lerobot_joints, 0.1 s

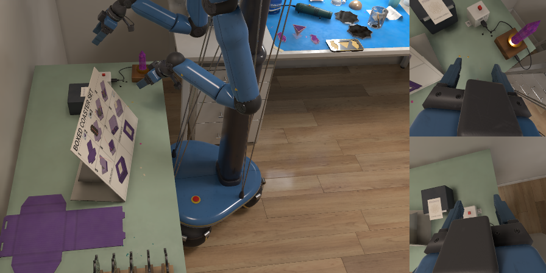R joints 2 -10 132 -1 -83 2, 483 -237 211, 63 -5 -78, -7 -100 0, 70. L joints -47 -31 130 0 -57 0, 296 -14 133, 46 -49 -74, -73 -69 1, 70. Torso joints 750. Base. Camera 410 1415 1288, -18 -67 -72, -98 19 6
{"right_j1.pos": 2.3, "right_j2.pos": -10.1, "right_j3.pos": 131.6, "right_j4.pos": -1.3, "right_j5.pos": -82.6, "right_j6.pos": 1.6, "right_grip.pos": 74, "left_j1.pos": -46.5, "left_j2.pos": -30.7, "left_j3.pos": 130.2, "left_j4.pos": 0.5, "left_j5.pos": -57.4, "left_j6.pos": 0.0, "left_grip.pos": 75, "t1.pos": 749.7, "forward.pos": 0.0, "left.pos": 0.0, "turn_left.pos": 0.0}

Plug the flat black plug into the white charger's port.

{"right_j1.pos": 3.5, "right_j2.pos": -9.9, "right_j3.pos": 132.1, "right_j4.pos": -0.7, "right_j5.pos": -80.3, "right_j6.pos": 0.4, "right_grip.pos": 74, "left_j1.pos": -46.5, "left_j2.pos": -30.8, "left_j3.pos": 130.3, "left_j4.pos": 0.5, "left_j5.pos": -57.5, "left_j6.pos": 0.0, "left_grip.pos": 75, "t1.pos": 749.7, "forward.pos": 0.0, "left.pos": 0.0, "turn_left.pos": 0.0}
